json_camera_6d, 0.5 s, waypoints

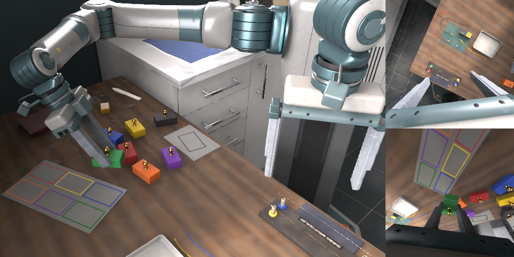R -207 65 849, 48 74 48, 9 -58 81, 40. L 198 75 580, 1 82 58, -97 -13 19, 128. Camera 643, -1 -82 -58
{"right": {"position": [-0.207, 0.065, 0.849], "rotation": [-0.875, 0.341, 0.344, 0.091, -0.581, 0.809], "gripper": 0.040}, "left": {"position": [0.198, 0.075, 0.580], "rotation": [-0.230, 0.564, -0.793, -0.973, -0.126, 0.193], "gripper": 0.128}}

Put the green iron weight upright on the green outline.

{"right": {"position": [-0.256, 0.153, 0.799], "rotation": [-0.799, 0.168, 0.577, 0.422, -0.528, 0.737], "gripper": 0.022}, "left": {"position": [0.198, 0.075, 0.580], "rotation": [-0.230, 0.564, -0.793, -0.973, -0.127, 0.192], "gripper": 0.128}}
